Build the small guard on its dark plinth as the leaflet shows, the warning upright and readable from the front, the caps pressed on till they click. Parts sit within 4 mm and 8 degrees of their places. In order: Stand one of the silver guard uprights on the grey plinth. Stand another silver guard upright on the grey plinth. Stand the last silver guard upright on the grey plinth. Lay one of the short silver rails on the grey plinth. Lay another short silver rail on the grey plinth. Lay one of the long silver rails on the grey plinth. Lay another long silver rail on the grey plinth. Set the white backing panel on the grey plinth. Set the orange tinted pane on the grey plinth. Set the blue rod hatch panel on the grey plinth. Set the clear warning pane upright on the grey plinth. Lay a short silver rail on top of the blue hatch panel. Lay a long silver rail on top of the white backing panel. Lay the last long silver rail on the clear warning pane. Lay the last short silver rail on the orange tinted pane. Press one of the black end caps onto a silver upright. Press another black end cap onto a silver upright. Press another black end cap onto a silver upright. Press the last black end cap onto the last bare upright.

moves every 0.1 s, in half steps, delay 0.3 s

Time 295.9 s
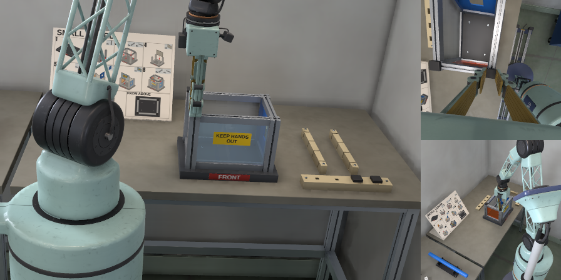C526 R505667644500600500509500400029e473485585

R500512500
R500504500500500500515
R500500500
hold
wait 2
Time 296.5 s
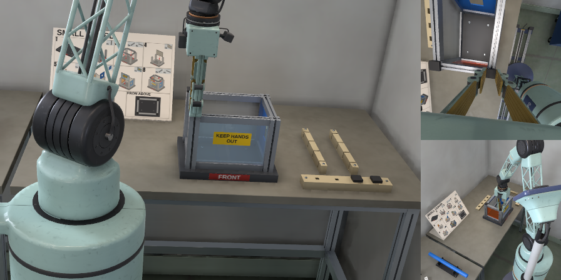C526 R505667644500600500509500400029e473485584

hold
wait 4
R500484500
R503468500
R513460499
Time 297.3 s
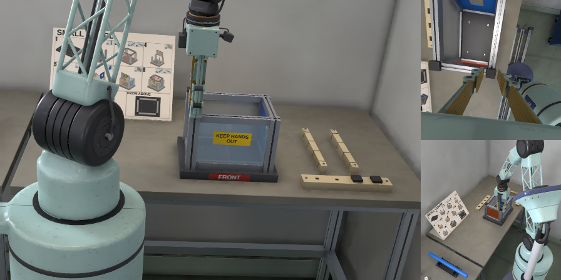C526 R505667644500600500509500400044e473485585

R532466500
R559482500
R583496500
R599508501
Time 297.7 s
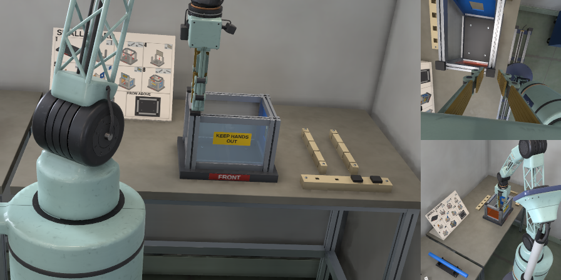C526 R506661644501600501509501400044e470483580

R608510500
R610510499
R609510498498500496503
R608510500
